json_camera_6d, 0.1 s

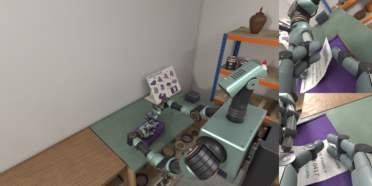R 66 231 1379, -69 65 -31, -55 -21 81, 3, tips 0 -11 145, 12 10 147, -12 9 146. L 108 251 1311, 67 -26 69, 52 83 -20, 16, tips 0 17 146, 12 -16 147, -12 -16 147. Base. Camera 1008, -4 -86 -51
{"right": {"position": [0.066, 0.231, 1.379], "rotation": [-0.459, -0.732, -0.504, -0.554, -0.208, 0.806], "gripper": 0.003, "thumb": [0.000, -0.011, 0.145], "index": [0.012, 0.010, 0.147], "middle": [-0.012, 0.009, 0.146]}, "left": {"position": [0.108, 0.251, 1.311], "rotation": [0.521, -0.495, -0.695, 0.523, 0.829, -0.197], "gripper": 0.016, "thumb": [0.000, 0.017, 0.146], "index": [0.012, -0.016, 0.147], "middle": [-0.012, -0.016, 0.147]}, "base": [0.000, 0.000, 0.000]}

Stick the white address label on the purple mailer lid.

{"right": {"position": [0.067, 0.238, 1.384], "rotation": [-0.470, -0.729, -0.497, -0.549, -0.199, 0.812], "gripper": 0.011, "thumb": [0.000, -0.011, 0.145], "index": [0.012, 0.010, 0.147], "middle": [-0.012, 0.025, 0.150]}, "left": {"position": [0.107, 0.251, 1.312], "rotation": [0.520, -0.496, -0.695, 0.524, 0.828, -0.199], "gripper": 0.016, "thumb": [0.000, 0.017, 0.146], "index": [0.012, -0.016, 0.147], "middle": [-0.012, -0.016, 0.146]}, "base": [0.000, 0.000, 0.000]}
